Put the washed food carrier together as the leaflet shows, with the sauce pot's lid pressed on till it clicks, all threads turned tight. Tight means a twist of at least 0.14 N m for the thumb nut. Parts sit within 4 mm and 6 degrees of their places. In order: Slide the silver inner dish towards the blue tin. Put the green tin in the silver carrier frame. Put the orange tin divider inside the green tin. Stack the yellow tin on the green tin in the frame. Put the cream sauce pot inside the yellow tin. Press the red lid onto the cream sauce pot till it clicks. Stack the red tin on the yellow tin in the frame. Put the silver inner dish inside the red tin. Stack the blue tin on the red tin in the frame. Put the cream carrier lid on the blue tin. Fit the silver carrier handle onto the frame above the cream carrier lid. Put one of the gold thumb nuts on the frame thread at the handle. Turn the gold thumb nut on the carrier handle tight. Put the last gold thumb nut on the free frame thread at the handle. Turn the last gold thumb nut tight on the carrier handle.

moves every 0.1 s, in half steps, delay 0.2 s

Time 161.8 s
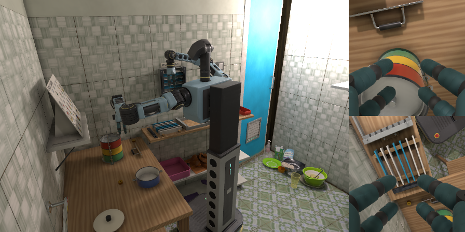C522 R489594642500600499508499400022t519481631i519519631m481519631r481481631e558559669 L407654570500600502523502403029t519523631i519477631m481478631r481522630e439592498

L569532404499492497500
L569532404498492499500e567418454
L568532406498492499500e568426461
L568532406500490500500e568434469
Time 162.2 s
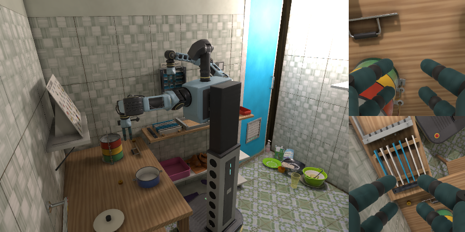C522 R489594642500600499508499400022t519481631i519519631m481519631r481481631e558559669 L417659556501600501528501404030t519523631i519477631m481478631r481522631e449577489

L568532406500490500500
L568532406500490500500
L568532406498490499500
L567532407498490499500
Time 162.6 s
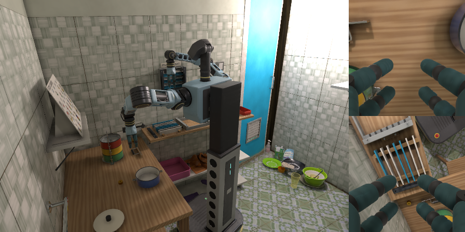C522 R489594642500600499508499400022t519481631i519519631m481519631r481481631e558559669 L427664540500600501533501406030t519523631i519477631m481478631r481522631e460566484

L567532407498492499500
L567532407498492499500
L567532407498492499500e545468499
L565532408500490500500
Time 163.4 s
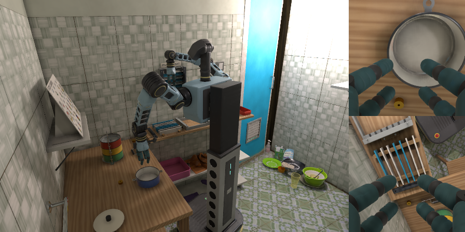C522 R489594642500600499508499400022t519481631i519519631m481519631r481481631e558559669 L446675513500600501542501409030t519523631i519477631m481478631r481522631e474555483

hold
hold
hold
L504512500t500506500i500494500m500493500r500507500
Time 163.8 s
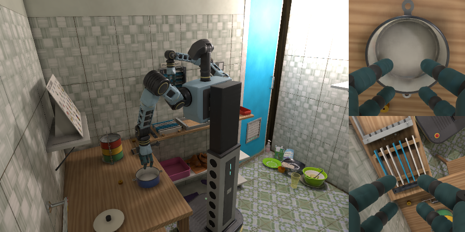C522 R489594642500600499508499400022t519481631i519519631m481519631r481481631e558559669 L450677507500600500543500410030t519523631i519477631m481478631r481522631e476553483

L504528500t500518500i500482500m500481500r500519500
L502548501t500520500i500480500m500479500r500521500
L502560501r500516500
L502564501
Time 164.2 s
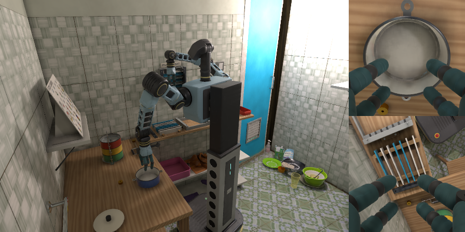C522 R490594642500600499508499400022t519481631i519519631m481519631r481481631e558559669 L450679507500600500543500410049t519533631i519468632m481468631r481532631e475555483

L502560501
L503550499
L503540499
L503532499
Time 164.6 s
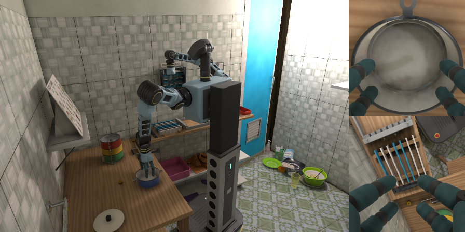C522 R489594642500600499508499400022t519481631i519519631m481519631r481481631e558559669 L450690507500600500543500410071t519544631i519457631m481457631r481544631e467566480

L503524499
hold
L503506499
hold
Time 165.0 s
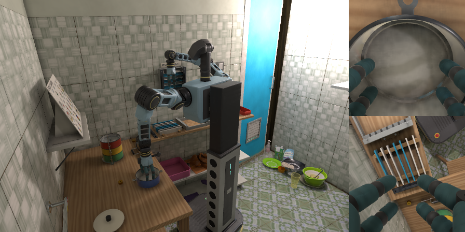C522 R489594642500600499508499400022t519481631i519519631m481519631r481481631e558559669 L450695507500600500543500410071t519544631i519457631m481456631r481544631e465570480

hold
hold
Lt500514501i500490500m500491500r500508501
Lt500511502r500509500
Lt500512501i500491500m500492500r500509500
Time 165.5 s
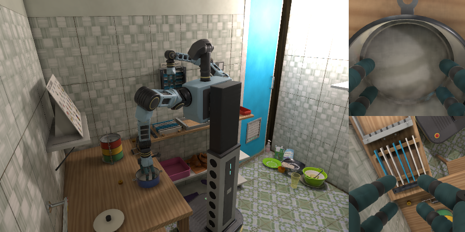C522 R489594642500600499508499400022t519481631i519519631m481519631r481481631e558559669 L450695507500600500543500410075t519546631i519455631m481455631r481545631e465570480

Lt500512499i500492500m500493500r500508500
Lt500513498m500494500r500507500
Lt500515496i500494499m500495500r500507500
Lt500519493i500489498m500492499r500507499
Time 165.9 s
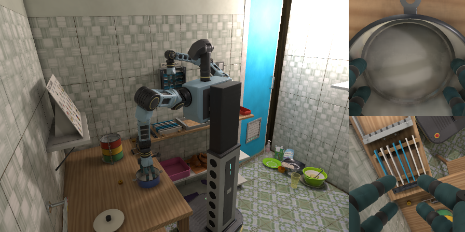C522 R489594642500600499508499400022t519481631i519519631m481519631r481481631e558559669 L450695507500600500543500410094t519558633i519447632m481448632r481556631e465570480

Lt500526488i500484496m500489498r500507499
L503500499498500499500t500532482i500481494m500486496r500508498
Lt500529484m500481495r500509498
Lt500525486i500481494m500481494r500511496
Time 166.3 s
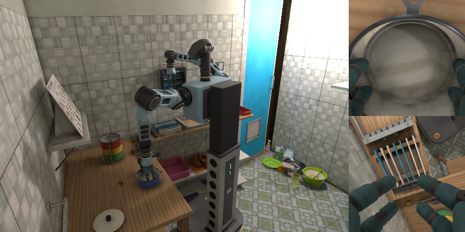C522 R489594642500600499508499400022t519481631i519519631m481519631r481481631e558559669 L450695507500600501543501410095t518561634i519450633m481450633r481560631e465570480

hold
hold
L503484499i500486496m500487497e510490499
L503468499i500483495m500481495r500513496e518474501
L504454498i500481495r500514495e526462504
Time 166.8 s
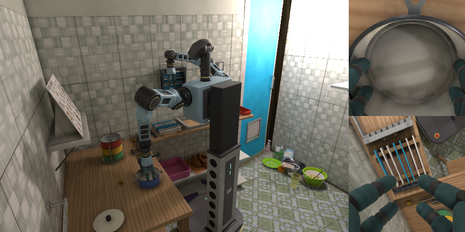C522 R489594642500600499508499400022t519481631i519519631m481519631r481481631e558559669 L450695507500600501543501410095t518561633i519451633m481450633r481561632e465570479

L504450500i500481495m500481495r500514494e524456507
L504460500r500517491e520466505
L502476501r500518491
hold
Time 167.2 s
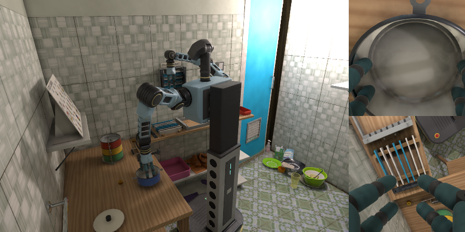C522 R489594642500600500508500400022t519481631i519519631m481519631r481481631e558559669 L450689507500600500543500410096t518565632i519453633m481452633r481564631e468565480

hold
hold
hold
L491478518500492500500
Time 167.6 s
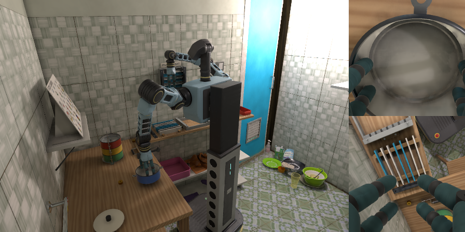C522 R489594642500600499508499400022t519481631i519519631m481519631r481481631e558559669 L450687507500600500543500410096t518566631i519454633m481453633r481565631e470563480

L478458536502484501500
L459434560502472501500
L449418577502464501500
L440408588502460501500e512498496
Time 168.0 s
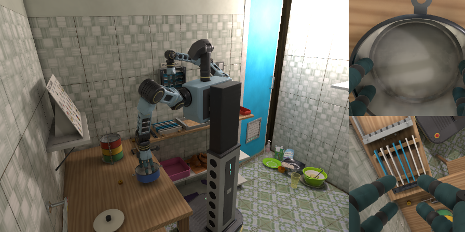C522 R489594642500600500508500400022t519481631i519519631m481519631r481481631e558559669 L448683510500600500548500412096t518566631i519454633m481453633r481565630e471561481

L440402592503458502500e509508493
L437402593503458502500e494518494
L437400593502458504500e478524498
L436400595502456504500
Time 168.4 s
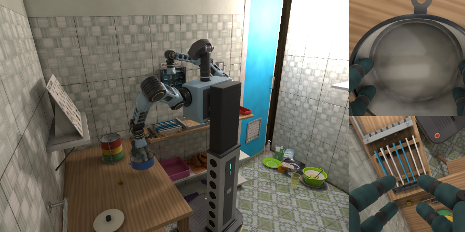C522 R489594642500600500508499400022t519481631i519519631m481519631r481481631e558559669 L438669524500600500566500425096t518566631i519454633m481454633r481565630e472561480

L436400595502456504500
L438400596502456504500
L436400595502456504500
L436400595502456504500
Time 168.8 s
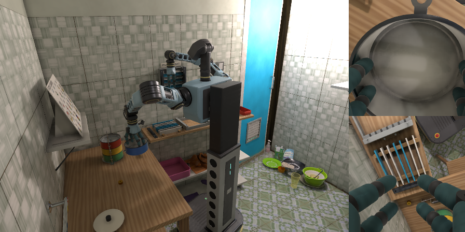C522 R489594642500600500508500400022t519481631i519519631m481519631r481481631e558559669 L428653539498600501582502443096t518566631i519454633m481454633r481565630e465565481

L436402595502456504500
L437408593502456504500
L435418592502454504500
L427442594502454504500
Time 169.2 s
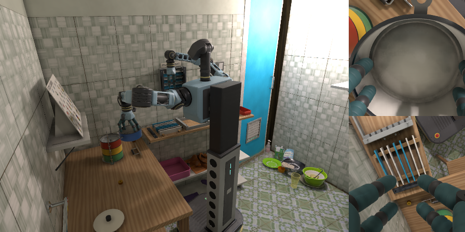C522 R489594642500600500508500400022t519481631i519519631m481519631r481481631e558559669 L419640552497600500592503461096t518566631i519454633m481454633r481565630e456571485

L414468596502456504500
L399492591501456503500e414638635
L389506580501454503500e435598636
L380502552498452503500e454550619
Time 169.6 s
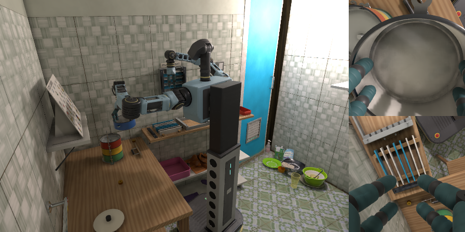C522 R489594642500600500508500400022t519481631i519519631m481519631r481481631e558559669 L405628568495600500599505487096t518566631i519454633m481454633r481565630e436595503

L380492521498454503500
L399506497500462504500
L423530489500474504500
L453548488
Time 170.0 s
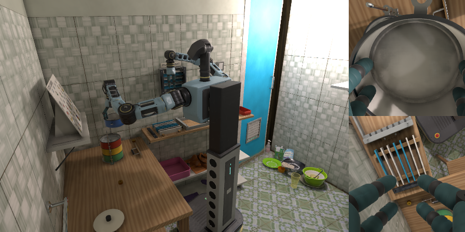C522 R489594642500600500508500400022t519481631i519519631m481519631r481481631e559559669 L386629576496600499599504512096t518566631i519454633m481454633r481565630e430601520

L476550493
L492536498
hold
hold
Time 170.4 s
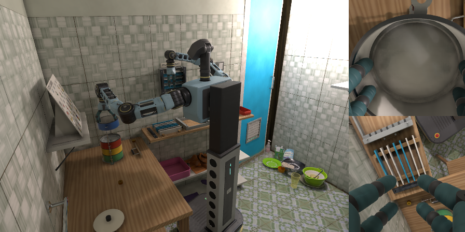C522 R489594642500600500508500400022t519481631i519519631m481519631r481481631e559559669 L378635575495600499598505521096t518566631i519454633m481454633r481565630e430602521

hold
hold
hold
hold
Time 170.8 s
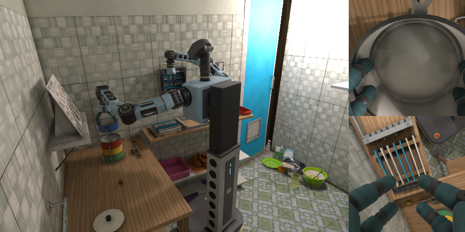C522 R489594642500600499508499400022t519481631i519519631m481519631r481481631e559559669 L377637575494600498598506521096t518566631i519454633m481454633r481565630e430603521

hold
L505496499
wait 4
L503500499
L500502500499498502500
L500506500
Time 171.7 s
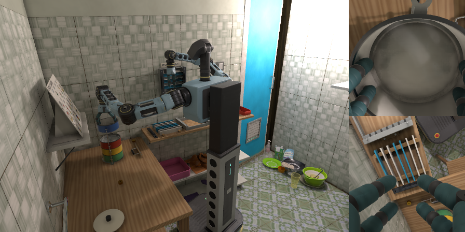C522 R489594642500600499508499400022t519481631i519519631m481519631r481481631e558559669 L378637575494600498598506521096t518566631i519454633m481454633r481565630e430603521

L500508500
L502510501
L503510499498500499500
L503510499
